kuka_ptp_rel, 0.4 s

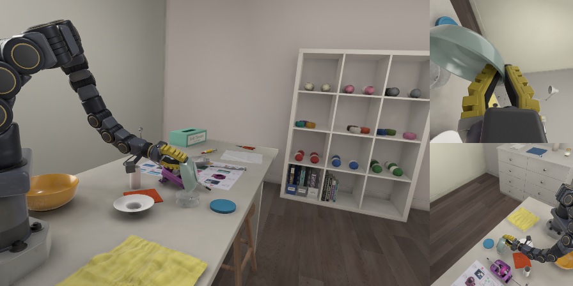R joints -23 22 -32 26 -40 22 95, 396 64 872, 62 -77 -15, -19 -34 92, 0. Camera 89 -551 1081, 55 81 -22, 84 -55 7

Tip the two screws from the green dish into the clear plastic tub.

PTP_REL {A1 0.80, A2 -3.05, A3 9.21, A4 0.15, A5 -3.12, A6 -3.14, A7 -15.07}
